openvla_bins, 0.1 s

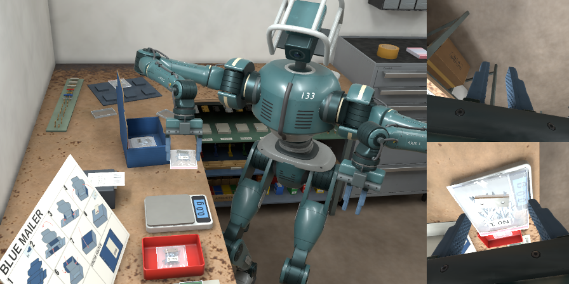R -94 47 1421, -3 98 17, 99 1 13, 81. L 374 177 1231, -15 93 33, 89 27 -36, 24. Base. Camera 913, 6 -87 -50

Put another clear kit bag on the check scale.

128 128 128 128 128 128 179 128 128 128 128 128 128 57 130 133 132
